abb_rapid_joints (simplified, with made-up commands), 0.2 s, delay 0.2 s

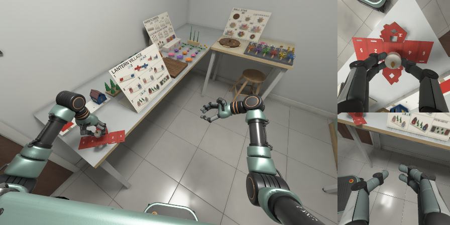R joints 27 9 82 59 -91 14, 600 -121 111, 21 76 -62, 98 -16 13, 22, tips 0 -20 145, 12 19 147, -12 19 146. L joints 6 45 106 48 -108 -59, 431 425 69, -1 0 -100, -32 95 0, 27, tips 0 23 145, 12 -22 146, -12 -22 146. Torso joints 700. Base. Camera 130 11 657, 64 8 -77, 13 -99 0
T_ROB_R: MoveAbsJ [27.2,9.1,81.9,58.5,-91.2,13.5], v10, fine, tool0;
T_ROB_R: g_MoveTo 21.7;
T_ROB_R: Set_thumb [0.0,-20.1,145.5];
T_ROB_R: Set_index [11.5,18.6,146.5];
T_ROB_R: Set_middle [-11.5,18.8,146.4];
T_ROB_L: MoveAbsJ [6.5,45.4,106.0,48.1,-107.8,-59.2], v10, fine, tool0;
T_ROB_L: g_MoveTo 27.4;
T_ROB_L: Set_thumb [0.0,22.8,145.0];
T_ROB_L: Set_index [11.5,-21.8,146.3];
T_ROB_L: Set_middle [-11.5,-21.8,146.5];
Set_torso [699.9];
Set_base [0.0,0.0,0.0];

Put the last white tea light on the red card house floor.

T_ROB_R: g_MoveTo 21.8;
T_ROB_R: Set_thumb [0.0,-19.9,145.9];
T_ROB_R: Set_index [11.5,18.1,146.2];
T_ROB_R: Set_middle [-11.5,18.5,146.6];
T_ROB_L: MoveAbsJ [4.2,40.7,101.7,41.9,-103.2,-63.3], v150, fine, tool0;
T_ROB_L: g_MoveTo 12.7;
T_ROB_L: Set_thumb [0.0,13.5,142.3];
T_ROB_L: Set_index [11.5,-14.5,144.5];
T_ROB_L: Set_middle [-11.5,-13.9,144.6];
Set_base [0.3,0.1,0.0];
